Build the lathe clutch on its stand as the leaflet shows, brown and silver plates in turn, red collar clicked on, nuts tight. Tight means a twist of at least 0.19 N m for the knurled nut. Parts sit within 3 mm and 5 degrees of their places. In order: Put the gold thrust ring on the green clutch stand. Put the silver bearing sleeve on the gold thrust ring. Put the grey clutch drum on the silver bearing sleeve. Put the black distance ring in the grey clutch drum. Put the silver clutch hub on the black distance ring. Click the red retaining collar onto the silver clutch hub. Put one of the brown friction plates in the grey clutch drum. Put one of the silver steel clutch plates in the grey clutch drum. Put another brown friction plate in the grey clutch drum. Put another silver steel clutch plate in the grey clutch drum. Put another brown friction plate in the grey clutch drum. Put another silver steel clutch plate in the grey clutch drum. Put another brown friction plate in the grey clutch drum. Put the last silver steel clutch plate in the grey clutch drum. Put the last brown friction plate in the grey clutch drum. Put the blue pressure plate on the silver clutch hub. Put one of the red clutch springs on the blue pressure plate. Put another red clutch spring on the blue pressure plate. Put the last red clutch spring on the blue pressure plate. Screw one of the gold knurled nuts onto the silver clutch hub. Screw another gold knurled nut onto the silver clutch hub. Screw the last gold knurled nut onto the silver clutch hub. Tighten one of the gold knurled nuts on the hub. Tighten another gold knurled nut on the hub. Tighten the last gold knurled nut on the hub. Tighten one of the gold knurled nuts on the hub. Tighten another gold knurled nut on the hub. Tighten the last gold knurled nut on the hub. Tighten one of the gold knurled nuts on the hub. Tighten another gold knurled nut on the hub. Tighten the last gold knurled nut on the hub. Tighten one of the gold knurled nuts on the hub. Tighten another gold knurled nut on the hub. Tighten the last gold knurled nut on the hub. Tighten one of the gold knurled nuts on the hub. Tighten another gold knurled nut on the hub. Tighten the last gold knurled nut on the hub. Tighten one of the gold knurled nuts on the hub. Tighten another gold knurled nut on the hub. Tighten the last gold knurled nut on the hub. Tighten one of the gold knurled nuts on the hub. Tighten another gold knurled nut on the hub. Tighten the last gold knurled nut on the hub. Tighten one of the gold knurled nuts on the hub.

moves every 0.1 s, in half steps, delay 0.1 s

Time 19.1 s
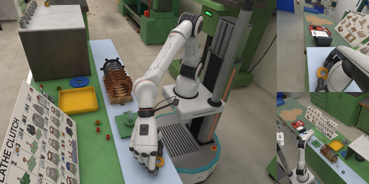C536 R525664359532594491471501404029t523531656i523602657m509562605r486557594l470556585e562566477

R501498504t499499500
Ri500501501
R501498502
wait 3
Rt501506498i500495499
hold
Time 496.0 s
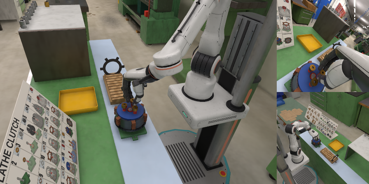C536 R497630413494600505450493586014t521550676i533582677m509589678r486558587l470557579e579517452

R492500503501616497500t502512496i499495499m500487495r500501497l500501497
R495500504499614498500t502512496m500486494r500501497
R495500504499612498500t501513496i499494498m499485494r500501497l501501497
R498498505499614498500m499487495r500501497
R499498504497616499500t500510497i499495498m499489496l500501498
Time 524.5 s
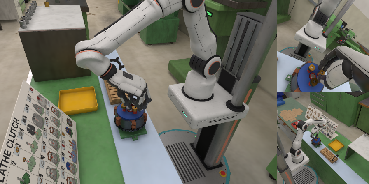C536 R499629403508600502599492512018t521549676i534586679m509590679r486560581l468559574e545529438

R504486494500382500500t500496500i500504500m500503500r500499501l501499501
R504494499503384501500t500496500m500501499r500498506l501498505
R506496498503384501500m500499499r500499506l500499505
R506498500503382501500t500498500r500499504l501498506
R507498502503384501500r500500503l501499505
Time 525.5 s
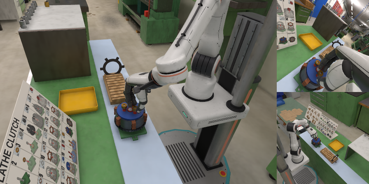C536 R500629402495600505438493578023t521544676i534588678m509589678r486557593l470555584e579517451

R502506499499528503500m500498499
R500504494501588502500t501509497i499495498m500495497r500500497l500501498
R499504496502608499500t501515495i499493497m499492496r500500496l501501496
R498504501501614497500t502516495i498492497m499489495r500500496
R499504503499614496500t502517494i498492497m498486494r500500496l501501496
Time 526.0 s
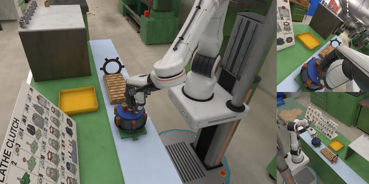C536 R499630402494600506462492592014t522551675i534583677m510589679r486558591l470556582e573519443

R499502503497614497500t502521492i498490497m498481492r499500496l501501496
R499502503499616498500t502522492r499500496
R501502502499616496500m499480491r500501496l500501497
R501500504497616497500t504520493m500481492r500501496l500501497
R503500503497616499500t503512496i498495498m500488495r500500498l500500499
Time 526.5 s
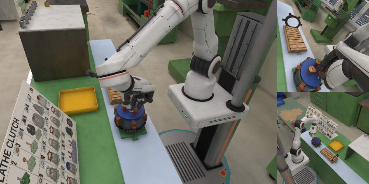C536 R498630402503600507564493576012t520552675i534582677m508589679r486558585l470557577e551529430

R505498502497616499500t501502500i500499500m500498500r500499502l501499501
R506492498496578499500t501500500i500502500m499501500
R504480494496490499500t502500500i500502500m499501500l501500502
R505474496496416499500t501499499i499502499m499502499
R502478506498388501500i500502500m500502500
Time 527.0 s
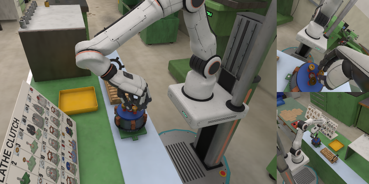C536 R499628403507600503598493520016t520550675i535584677m508590679r486557585l470557577e545529437

R498488520500382500500t501496501i500505501m501500500r500500503l500499502
R497494528503384501500t501495501i500505501m501499499
R497498535504382501500t501495502r500500503l500499502
R498498537504384501500r500500503l500500502
R498498532503384501500t501498501l500500502
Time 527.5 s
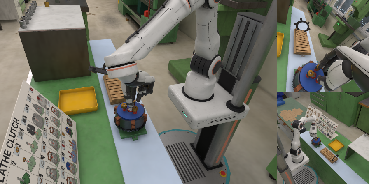C536 R498626408501600506529494596024t520545676i534589678m508591678r486557589l470556579e561523436

R500502525503388503500m500499500r499500503l500500502
R502508518503390503500t500505500i500497500m500496500r499500503l501499504
R505520513503398501500i500496500m500495500
R503524509501406502500t498505500m500495500
R502514506501436502500t500502499i499500500m500499499
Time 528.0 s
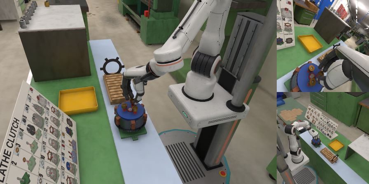C536 R497629413494600504432493573019t522547677i534587678m508588678r486557593l470555584e584517459

R501504504501474502500t500507497i499499499m500498498r500501498l500501498
R501500502501494502500t500510497i499497499m500496498r500501496l501501497
Rt499511497i500496499r500500496l501501496
R499500503501502502500m500495499r500501496
R497500499500534500500t499511497m500494498l500501498
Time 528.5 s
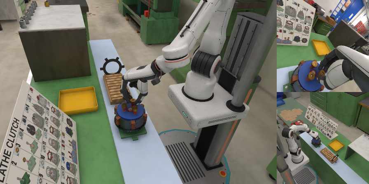C536 R497631414493600503414492550016t523548676i533584677m509587677r486557590l470556581e591517467

R496500495500574500500t499512497i499498500r500501498
R495502493502598499500t500513497m500493498r500500498l500500499
R494502496502610499500t501513496i499497499m500491497l500500499
R493500498499612498500i499496498m500489496r500501498l501500498
R492500501499614498500t502513496i499495498m499488495r500501498
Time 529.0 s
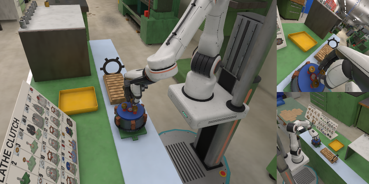C536 R497630413495600506467492594015t521550676i533584677m509589679r486558587l469557579e574518447

R492500501499614498500i499494498m499487495r500501497l501501498
R494500502499612498500t501514496l500501498
R496498501497612499500i499493498m500486495r499501497l500501498
R497498503497614499500t501515495i499492497m500485494l500501498
R499498503497616499500t500507498i499495499m500492498r500500499l500500499
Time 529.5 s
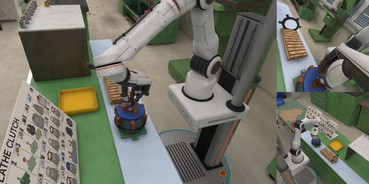C536 R496630414503600507568493573014t523552676i534585677m509590679r486559583l469558576e551527436

R501496502496614499500t499500500i499500500m499500500r501500501l500499501
R501490497496562499500t498499500i499500500m499501500
R501480491496470499500t498498499i499500499m500502499r500500501
R502478489496406501500t499498500i499500499m500502500
R503484490498386501500t500497500i499500499m500503500
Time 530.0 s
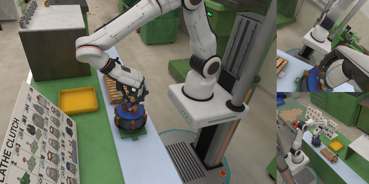C536 R496629414507600503597492523018t523550676i534589678m508591679r486559584l469558576e546528440

R505492496502384499500m500501500r500500501l501500501
R506496498503384501500t499496500m500498499r500499503l501498503
R506498500503384501500t499496500l501498504
R507498502503386501500t499496501i501501501r500499503l501498504
R507500502503386501500r500500503l501499503
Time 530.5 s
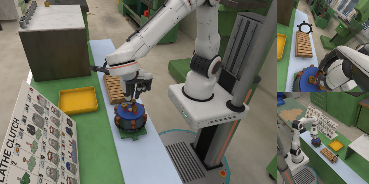C536 R497627413501600506524494597023t522545676i533589677m509591678r486558586l470556579e562522438

R508502504501384502500r500500503l500500503
R506508504501388502500t500505500i500495500m500495500r500499506l500500504
R505514507501394502500i500494500
R502516506501420502500m500499500
R503512501498496501500t500505498i499498498m500498498r499500499l500501499
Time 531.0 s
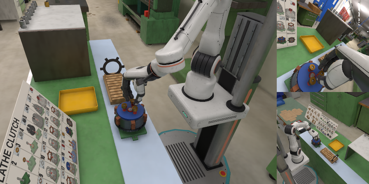C536 R497629413494600505428492569019t522547677i534586678m508588678r486557593l470555584e585517460

R501504497499570503500t500506498r499500496l501501497
R497502492501602502500t500509498i499496499m500494499r500500496l501501496
R494502496502608499500m500492498r500500496l501501496
R493500498501614497500i499494499m500490497r500501497
R496500499499612498500t501507498i499494498m500489496r500501497
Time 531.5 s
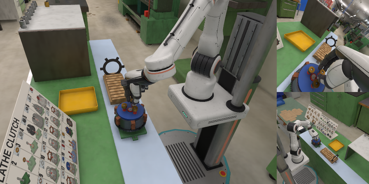C536 R497630413495600507473492596015t521551676i533584678m509590679r486557590l470556581e573519446

R496502499499612498500t501508498r500501498l500500498
R496500499499616496500t501509497i499493498m499488496r500501498
R496500499497614497500t501510497r500501497l500501498
R498500501497614499500t500508498m499489496l500501498
R498498501497614499500t500503499i499496499m500496498r499500500l501500500
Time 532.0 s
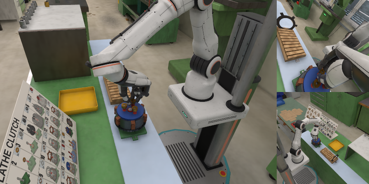C536 R496630414504600507573492568014t523552676i534585678m509590679r486558586l469557578e550527436

R500496500496606499500t499499500i499500500m501501500r500499502l500499501
R501486497496534501500t498498500i499500499m501503500
R502474493496444501500t498498500i499500499m500503500l500500501
R497474486496396501500t499498500i499500499m500503500
R490482482500384500500t500497500i500502500m500503500
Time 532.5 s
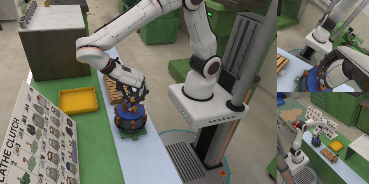C536 R496628413507600503595493529019t522550676i534588678m509592679r486558587l469557578e546528440

R483492481502384499500t500495500i500503500m500499500r500500503l501500502
R479496477503382501500t499495500m500497499
R480498479503384501500r500500503l500500502
R482498479503384501500r500500503l500500502
R487502486501384502500m500499500r500500503l500500502
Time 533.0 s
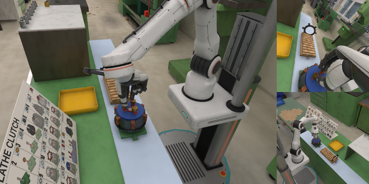C536 R491626408501600507518493598025t522544676i534590678m509591678r486557590l469557580e559524435

R493506492499384503500t500500501i500499500m500498500r500500503l501499504
R497510499499390503500t500503501i500495500m500495500
R501516504499400503500m500495500
R502516506499420503500t500502500i500498500m500499500
R503508503499456503500t500506498i499499499m500498499r500500499l500500499
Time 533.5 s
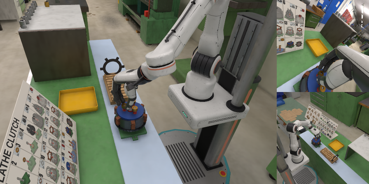C536 R488629406494600504425493566020t522546677i534586678m509587678r486557593l470556585e579517453

R501502502t500507497i499499499m500497498r500500497l500500497
Rt500509498i499497499m500495498r500500496l500500496
Ri500496499m500494498r499500496l501500496
R500498500500516500500t501509498r499501496l501501497
R499500496500554500500t501511497l500501497
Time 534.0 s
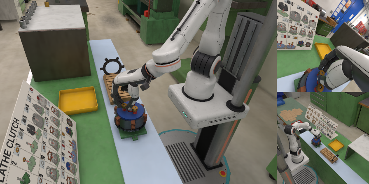C536 R488631406492600503414492550016t522548676i533584677m509587677r486557589l470556581e583517458

R495500493500588500500t501512497i499496500m499493498r500501497
R494500494500606500500i499496499m499492497l500500498
R493500498502614499500t502512496i499495498m499491496r500501498
R494500500501612497500t502513496m500490496
R492500501499616498500i499494498m500489496r500501498l501501498
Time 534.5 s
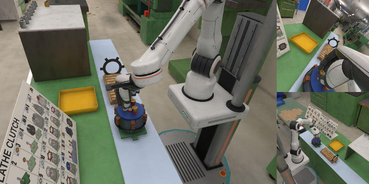C536 R488630406496600507476492597015t521550676i534584677m509588678r486558585l469557577e565522438

R493498505499616498500t502514495r500501497
R496498506497614499500t503515495i498493498m499488495l500501498
R498498505497616499500t503516495m499489495r499501497l500501498
R499500504497616499500t503512496i499495498m499491496r500501498
R502496506496612499500t500504499i500498499m501497499r500500501l501500500
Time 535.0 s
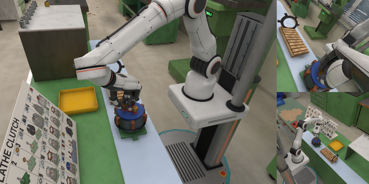C536 R487630407504600507576492565014t521550676i534584677m509588679r486560582l469558574e542533431

R504494505496600499500t499499500i500500499m501500500l501499502
R504486499496524499500t500499500i500501500m500501500
R502478493496440501500t501499500i500502500m500502500
R503480490498396501500t500498500m500502500
R504488494500386500500t500496500i500503500r500499502l500499502
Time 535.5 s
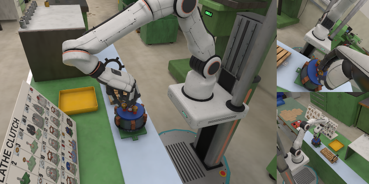C536 R487628406507600502595493529018t520548676i534585677m510590679r486560583l469558576e539533435

R504494499503384501500t501496500m500500499r500500504l500498505
R506496498503382501500i499503501m499499499r500501505l501498506
R506498500503384501500t501498501r500501505l501499506
R507498502503384503500r500500503l501500502
R508500504503384503500m500499500r500499502l500500502
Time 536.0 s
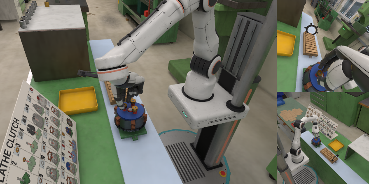C536 R488627405501600506518494598025t521544676i533590678m509591678r486560589l470555582e556526433

R506502504503384501500t501502500i500499500m500498500r500497504l500500502
R504508505501392502500t501506500i500495500m500495500
R503514508501400502500m500495500
R502514506501438502500t500502500i500499500m500499500
R502508499501512502500t500505498i500499499m500498498r500501498l501500498
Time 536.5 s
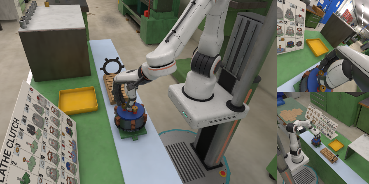C536 R488630406494600504425493566018t522547677i533586678m509587678r486557594l469555585e579517453

R501504496501576502500t500507497m500498498r500500496l501500496
R498502494501602502500t501510497i499495499m500494498r500500496
R497500497502612499500i499494499m500492498r500500496l500501496
R496500499501614497500t502508498m500490497
R494500502501616497500t503509498i499494498m499489496r499501498
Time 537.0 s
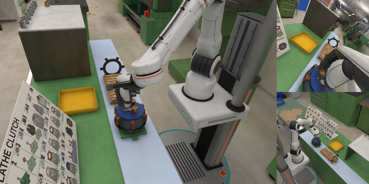C536 R488630405495600506476493597016t520550675i534586678m509589679r486557589l470556580e565522438

R497500503499616496500t503509498m499488495r499502498
R499500503499616496500t504510497m499487495l501500499
R501500502499614496500t504511497i499496499m499488496r500501498l501501498
R504502501497616499500t502508498m498491497
R504500501496614501500t500503500i500499500m500496499r500499500l500500501
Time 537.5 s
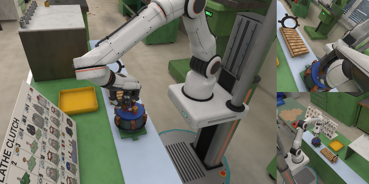C536 R487630406505600507575492565014t521552675i534583677m510591679r486559586l470557578e542533430

R504496501496600499500t500499500i499500500m501501500r500500501
R503486497496528499500t501499500i499500500m501502500
R502476495496444499500t501499500i499500499m500503500
R511476490498400501500t500498500i499501499m500503500
R522484490500386500500t500497500i500503500m500501500r500500501
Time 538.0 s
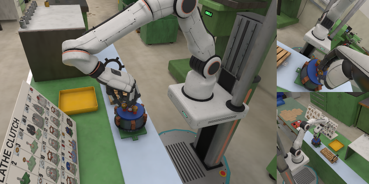C536 R487628406507600503596493528018t521549676i534585678m510592679r486558587l469557579e539534435

R530492490502382499500t500496500i500504500m499499499r500500503l500500502
R535496490503386501500t501496500m499497498
R538498489503384501500i500502501r500500503l500500502
R541498490503384501500t501498501i500501501r500500503l501500502
R534500495503386501500r500500503
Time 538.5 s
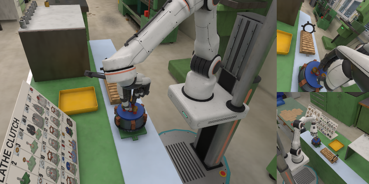C536 R495626403500600506519494598025t521544676i534589678m509591678r486558590l469557581e559525433

R527504499503384501500i500498500m500499500r500499503l501499503
R513510502501390502500t500506500i500494500m500495500
R504518505500396500500
R502518506500420500500m500495500
R502508506501458502500t500505498i499498499m500499499r500500499
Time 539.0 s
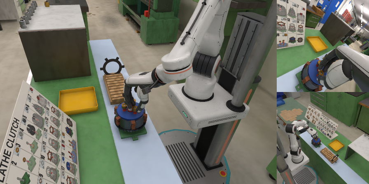C536 R500630402494600504425493565018t522547677i534585678m509587678r486557594l470556584e582517456

Rt500508497i499497498m499498498r500500496l500500497
Rt500510497i499495498m499496498l501500496
Rt500510498i499494499m500495499r500500496
Rt500511497i499494499m500495499r500500496l501501496
Rt500512497r500501496
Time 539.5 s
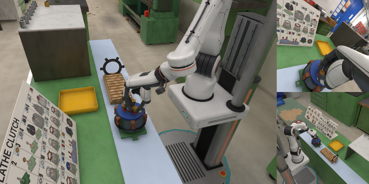C536 R500631402492600503414492550016t522548676i534584678m509586677r486557590l470556581e586517461

Rt500513496i499494498m500494498l500501497
Rt500514496i499493498r499502498
Rt500515496r499501498
Rt500516495i499493497m500493497l500500499
Rt500517495i499492497r500501498
R500500500498516501500t501518494i498492497m499492497
R499500496498548501500t501519494l501501499
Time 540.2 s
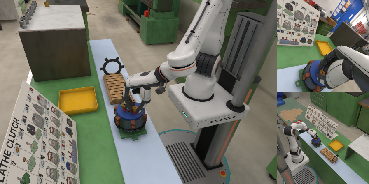C536 R500631402492600503414492550014t522549677i534583678m509586678r486559584l469557576e586517461

R495502493500572500500t501520493i498492497m499491496r500501499
R496502495501582497500t504520493i498491497m500490495r500501498l501501499
R497502499501584497500t507521494m500487495
R499502503499586498500t507520494r500500499
R501504504499568498500t506520494m498484494
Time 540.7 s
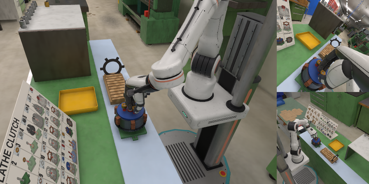C536 R499630401495600507461492592012t518552675i533579676m511590679r486560582l470559575e572519442

R506506504499538496500m497483493
Rt502518493m497481491
Rt502519493
Rt502520492m498476489
hold
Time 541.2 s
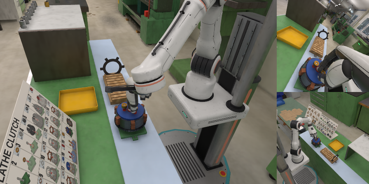C536 R498630401498600508490491599008t522555675i532576675m509592679r486560582l470559575e565522435

Rt502521492m499475489l500500499
Rt502522491i499497499m499475488r499500499
Rt502523491
Rt502524490i499496499m498476489
hold
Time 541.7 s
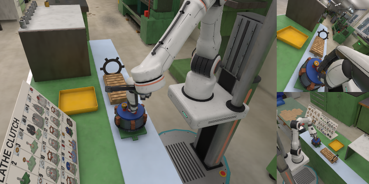C536 R498630401498600508490492599008t522555675i532576675m509591679r485560581l469559574e565522435

Rt502526490m499474488r500501499l500500499
R510504503497514499500t502526489i499496498m499472486r500501498
R508504504498538501500
R507504502499556498500
R507504502499562498500
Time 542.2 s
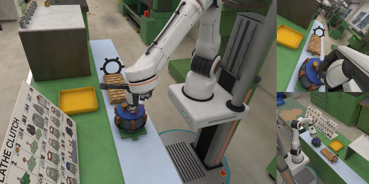C536 R497630401498600508508492599006t523556675i532574675m508591679r486560580l468559573e563523434

R508502499497564499500t498524490i500498500m499471486r500501499l501501499
R510502499497564499500
R509502497497550497500t495522491m499471486
R509502495497526497500
hold
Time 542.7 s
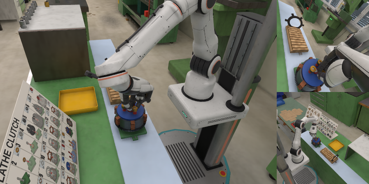C536 R497631402502600507555493583003t526558674i532573675m508591678r486561579l469560572e552528430

Rt494523490i499500500m499470485
Rt499526489i498493497m500478492
hold
hold
R513502494
R503498501500500500500t499526488i498492496m499476490
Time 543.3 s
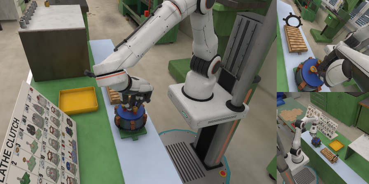C536 R497630402503600507556493582002t527559674i532573675m509592679r486561579l469560572e552529430

hold
hold
hold
R501498502500500500500
hold
Rt499526488i499493497
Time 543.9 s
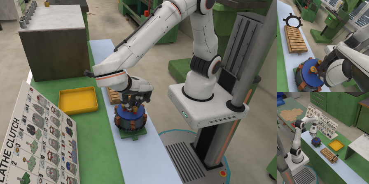C536 R497630403503600508556492583002t526559674i531572674m510591679r486561579l469560572e551529430

R503498501t499525488i499494497
Ri499495498
R504500499t499511494i500499499m499488496l499500500
R511502494498502501500t499497500i501503501m500499500
R513502494497504499500t499495500i501505501m500501500
R511502494497502499500t498495500i500505501m500501500
Rt498496500i500505501m500501500
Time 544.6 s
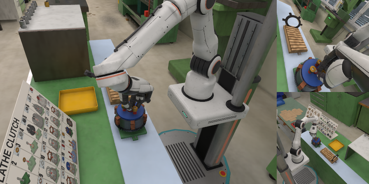C536 R497631402503600507557492582007t527556674i533575675m510593680r486561579l467560572e551529430

Rt500497500m500501499
Rt498492501i501511502m500502498r500498505l501500502
R510500499t497491502i501514503m499501498l502497505
R510492499499482498500t497492502i500515503r500497510l502497508
R508478499500446500500t498496502i499510502m499498500r500499506l501499504
